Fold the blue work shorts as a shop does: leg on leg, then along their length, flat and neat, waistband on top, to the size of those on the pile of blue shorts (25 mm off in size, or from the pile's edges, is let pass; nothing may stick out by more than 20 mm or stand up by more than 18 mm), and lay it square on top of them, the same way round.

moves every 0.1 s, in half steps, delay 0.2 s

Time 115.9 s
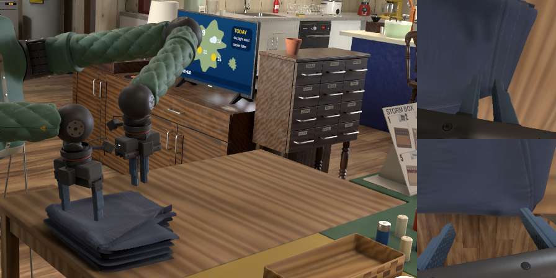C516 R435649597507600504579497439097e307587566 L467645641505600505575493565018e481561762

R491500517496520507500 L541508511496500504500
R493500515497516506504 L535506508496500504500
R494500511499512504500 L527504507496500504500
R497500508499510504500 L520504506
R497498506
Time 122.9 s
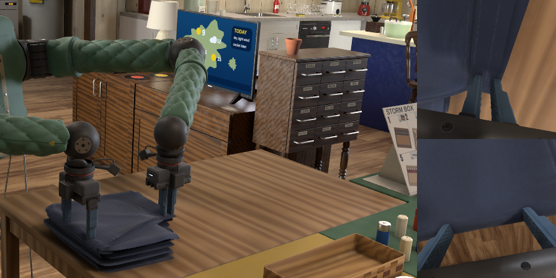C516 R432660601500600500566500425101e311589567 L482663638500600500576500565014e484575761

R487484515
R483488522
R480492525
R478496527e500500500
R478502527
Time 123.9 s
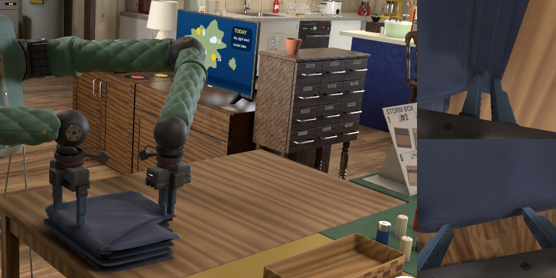C516 R425657609500600500566500425101e307588566 L482663638500600500576500566014e484575761

R499520504
R500518503500500500497
R500514503500500500490
R500512503500500500490
R500508503500500500509
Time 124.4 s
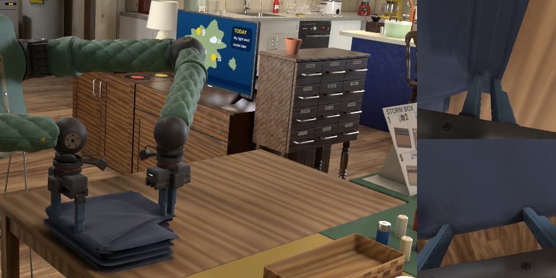C516 R424663610500600500566500425097e307591566 L482663638500600500576500565014e484575761

hold
hold
hold
hold
hold
hold
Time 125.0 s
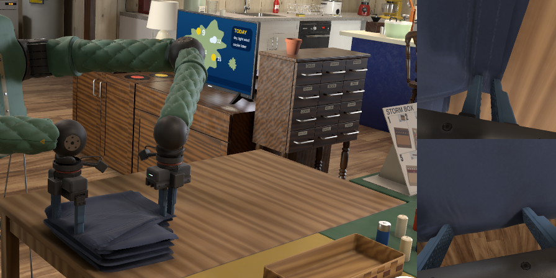C516 R424663610500600500566500425099e307591566 L482663638500600500576500565014e484575761

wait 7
R500502503 L499504504
R500496503e510498502 L499496504e499514490
R500488503e510494502 L498486507e497498494
R499476504 L497474508
R497466503 L496462510
R497464503 L493458513
R500462500 L491458514
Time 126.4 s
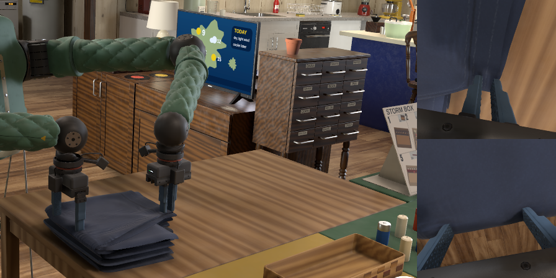C516 R424659610500600500566500425100e306589566 L482659639500600500576500566014e484572763

R501464499 L491462514
R503468494 L491466514
R503474494 L491470514
R503478494 L493478513
R501484496 L496484510
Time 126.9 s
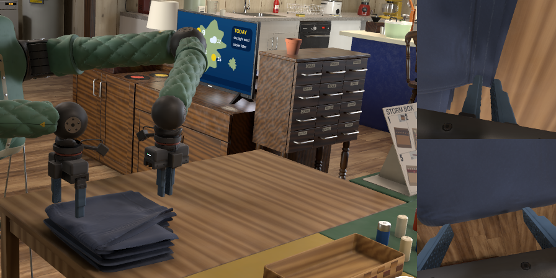C516 R424651609500600500566500425100e306586566 L480650642500600500576500566014e484567767

L497490506
R500496503
hold
hold
R499486504e510496502 L500488506500500500505
R497474503e507490502 L500476508500500500515
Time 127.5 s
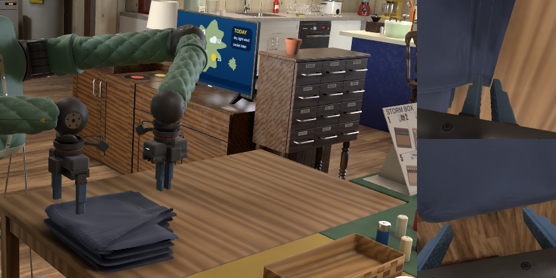C516 R425649608500600500566500425100e306585566 L479648643500600500576500566014e484566768

R494462503e504486501 L500462511
R490452501500500500503 L500454514499500501516
R486442500 L504446518
R483438500 L507442524500500500513
R479438501 L505440528
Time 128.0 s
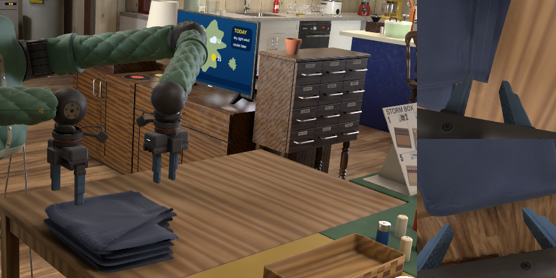C516 R423642608500600500566500425102e304581566 L479641645500600500576500565042e484563770

R475442500500500500503 L507444533500500500514
R469446497 L509450538e500484523
R462448495 L512450541500500500513
R456452495e472488500 L511452545
R452454491500500500503e467486501 L513454551500500500514
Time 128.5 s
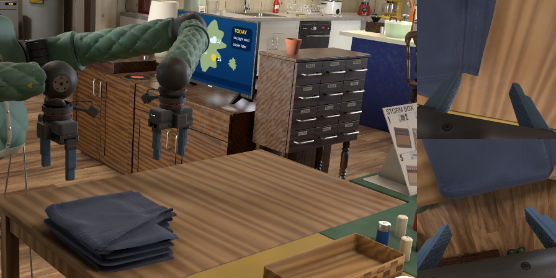C516 R416626607501600500566500425106e295576565 L482626653500600500576500566079e484555781

R446456491 L516458554
R442460489 L517462558500498500509
R445466492 L518468555
R451474492 L515474550500500500505
R460480494 L512482538
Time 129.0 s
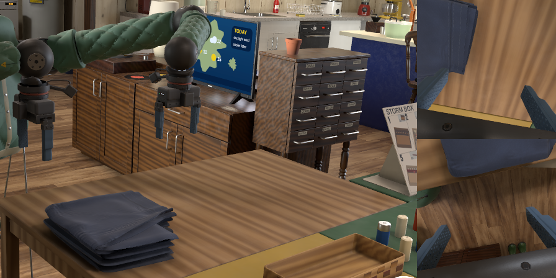C516 R404616604501600500566499425109e284573565 L485616665500600500575500566105e484552793

R470486495 L508486528
R484492498 L505492517
hold
hold
hold
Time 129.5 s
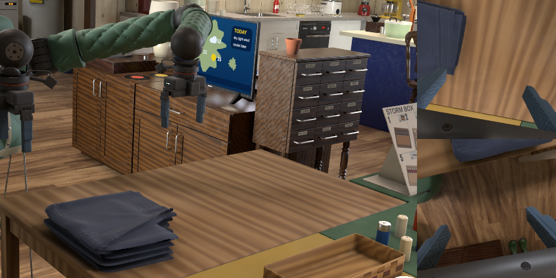C516 R395612602501600500566500425109e275574566 L488612674500600500575500566110e484552801

hold
hold
hold
hold
hold
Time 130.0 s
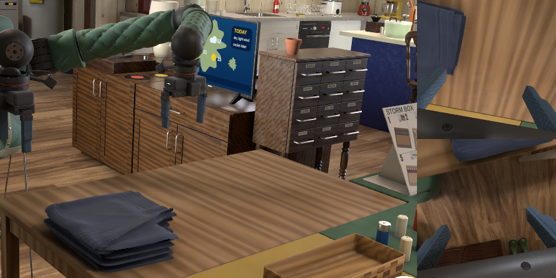C516 R395612602501600500566500425109e275574566 L488612674500600500575500566110e484552801

hold
hold
hold
hold
hold
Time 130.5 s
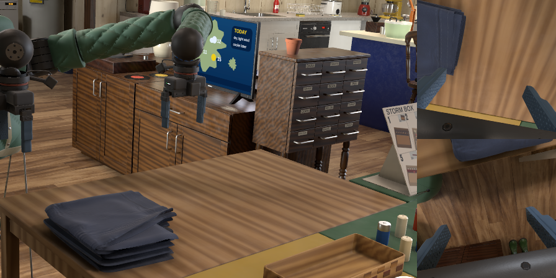C516 R395612602501600500566500425109e275574566 L488612674500600500575500566110e484552801

done
